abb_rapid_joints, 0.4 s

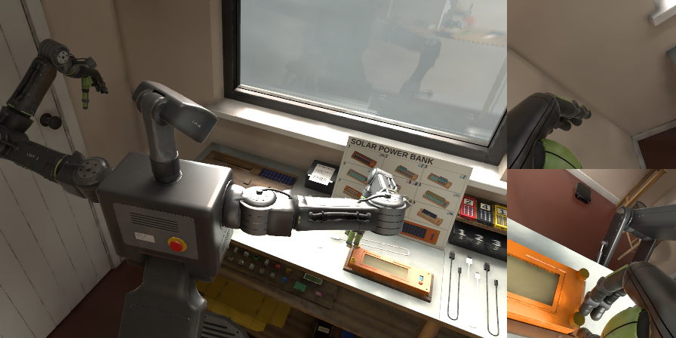R joints 83 77 -104 78 110 -103 -155, 298 -505 53, -1 2 -100, -90 44 1, 14, tips 16 36 123, 24 63 125, 6 67 127, -10 43 56, -22 42 51. L joints 109 83 -66 102 89 -97 18, 401 448 394, 0 0 -100, -100 0 0, 96, tips 15 12 123, 21 -106 124, 4 -106 125, -13 -107 122, -28 -104 102. Torso joints 389. Base. Camera -596 -346 1006, 77 17 -62, 24 -97 3
T_ROB_R: MoveAbsJ [82.6,77.4,-104.2,78.2,109.7,-102.9,-155.2], vmax, fine, tool0;
T_ROB_R: g_MoveTo 13.5;
T_ROB_R: Set_thumb [15.7,36.2,122.8];
T_ROB_R: Set_index [23.6,62.6,125.3];
T_ROB_R: Set_middle [6.5,66.9,126.5];
T_ROB_R: Set_ring [-10.1,43.1,56.0];
T_ROB_R: Set_little [-21.9,42.1,51.2];
T_ROB_L: MoveAbsJ [108.8,83.0,-65.6,101.7,89.1,-96.7,18.1], vmax, fine, tool0;
T_ROB_L: g_MoveTo 96.0;
T_ROB_L: Set_thumb [15.1,12.0,123.1];
T_ROB_L: Set_index [21.1,-105.6,124.2];
T_ROB_L: Set_middle [4.0,-106.2,125.3];
T_ROB_L: Set_ring [-12.5,-106.9,121.5];
T_ROB_L: Set_little [-28.1,-104.4,102.2];
Set_torso [389.4];
Set_base [0.0,0.0,0.0];

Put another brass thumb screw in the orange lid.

T_ROB_R: MoveAbsJ [82.7,76.5,-104.2,78.8,106.4,-103.9,-157.5], vmax, fine, tool0;
T_ROB_R: g_MoveTo 0.0;
T_ROB_R: Set_thumb [15.7,35.9,123.0];
T_ROB_R: Set_index [21.4,47.5,120.3];
T_ROB_R: Set_middle [6.4,66.4,126.4];
T_ROB_R: Set_ring [-10.2,42.7,56.0];
T_ROB_R: Set_little [-21.3,41.3,51.9];
T_ROB_L: MoveAbsJ [108.7,83.0,-65.6,101.6,89.1,-96.6,18.1], vmax, fine, tool0;
Set_base [-0.1,0.0,0.0];
